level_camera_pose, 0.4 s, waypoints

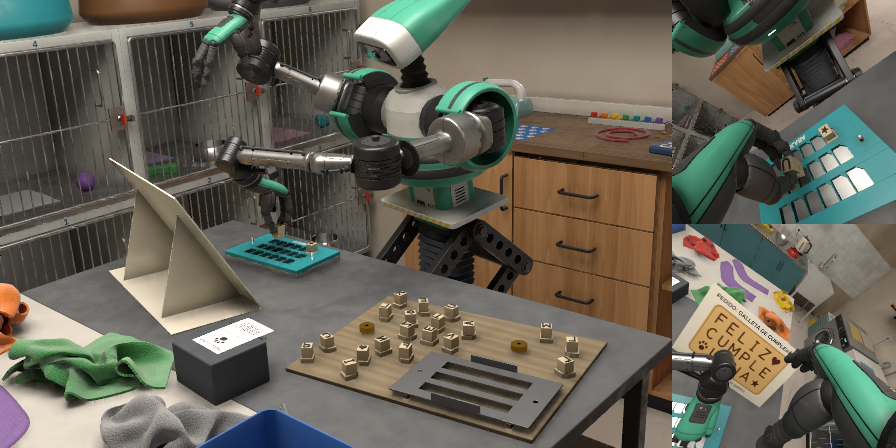R -256 242 1794, 0 100 0, -83 0 -56, 96, tips 15 -12 123, 21 106 124, 4 106 125, -13 107 122, -28 104 102. L -173 586 1768, -2 100 3, -65 2 -76, 11, tips 16 -34 124, 24 -63 125, 6 -57 125, -10 -43 56, -22 -41 51. Base. Camera 667, -2 32 95, 100 6 0
R436561699500600500417500444096t500500500i500500500m500500500r500500500l500500500 L457646692498600503435502424011t500500500i500500500m500500500r500500500l500500500 B500500500

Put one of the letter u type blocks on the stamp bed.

R436561698500600500417500444096 L476647675501600504436504424000t503485495i498513496m500501499l501501501
